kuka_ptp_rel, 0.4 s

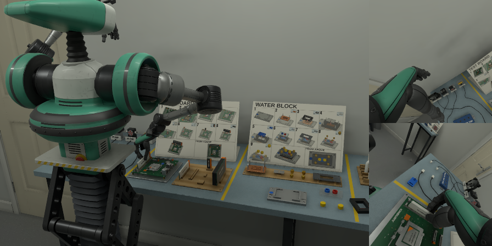R joints 67 34 -103 93 93 -34 -40, 380 5 64, 1 1 -100, 2 100 1, 0, tips 14 40 124, 21 55 125, 5 55 125, -10 43 57, -22 42 52. L joints 101 37 -54 84 66 -105 36, 529 198 601, 1 0 -100, -100 0 -1, 96, tips 15 12 123, 21 -106 124, 4 -106 125, -13 -107 122, -28 -104 102. Torso joints 404. Base. Camera -898 -684 735, 88 33 -33, 33 -94 -5

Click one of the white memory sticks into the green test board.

R: PTP_REL {A1 -1.66, A2 0.13, A3 0.15, A4 -1.21, A5 0.30, A6 0.91, A7 -2.06}
R: GRIP(0.0)
R: SET_thumb({thumb_x 2.6, thumb_y 0.9, thumb_z -1.4})
R: SET_index({index_x 0.3, index_y -0.3, index_z -0.2})
R: SET_middle({middle_x -0.2, middle_y 1.4, middle_z 2.0})
L: PTP_REL {A1 0.08, A2 -0.14, A3 -0.05, A4 -0.09, A5 -0.04, A6 -0.04, A7 0.03}
